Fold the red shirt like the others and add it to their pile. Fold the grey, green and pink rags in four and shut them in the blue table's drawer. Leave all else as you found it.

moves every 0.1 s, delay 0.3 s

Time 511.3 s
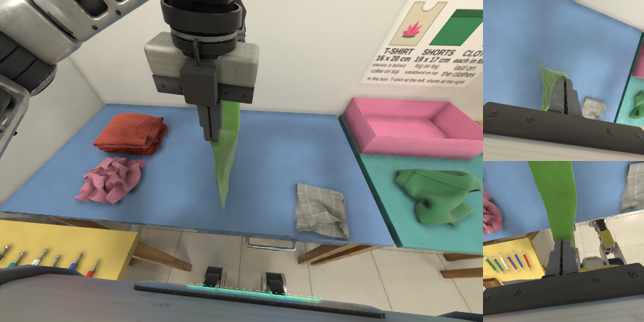C552 R488546301491600501599509490002e564486292 L493546356520594529598482490002e421519311 E505552

hold
hold
R514516500500500498500 L513516500500499499500
R528531500500499496500 L527531500500499498500
R538530499499499495500 L538532499501499497500
R541523497499500494500 L542523498502499496500
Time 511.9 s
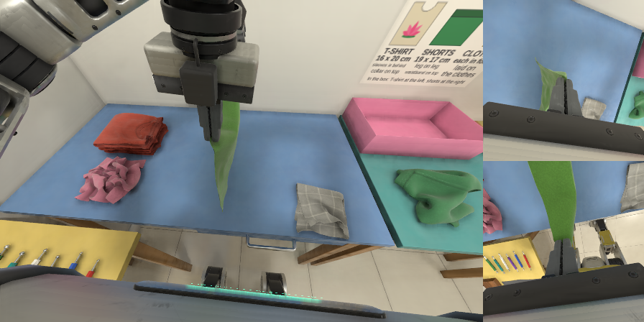C552 R488546301491600501599509490002e564486292 L493546356520594529598482490002e421519311 E505552

R544520495500500492500e524502494 L544519496502500495500
R545520496500500491500e522501493 L545520496502500495500
R545522497499500490500e521504494 L545523497502500494500
R544526497499500490500e519507495 L544526496502500493500
R542529497500500490500 L541528497502499492500
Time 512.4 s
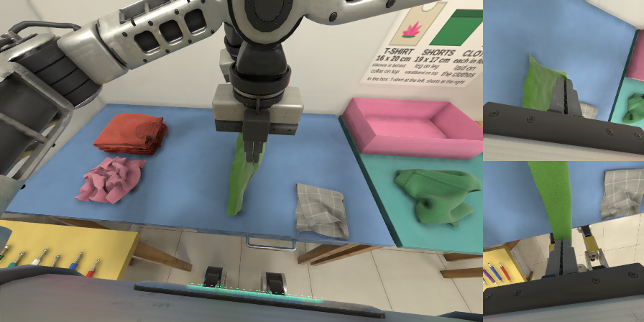C552 R507560300502600500600498491002e577490292 L512560355525592531597477492002e433527315 E505552

R539531497501500490500 L539531497502499492500
R536534497501500490500 L536534497502499493500e522518497
R533535497500500491500 L533536497502499495500
R528534497500500491500 L528535498502500495500
R523531498501500491500 L523531498502500495500
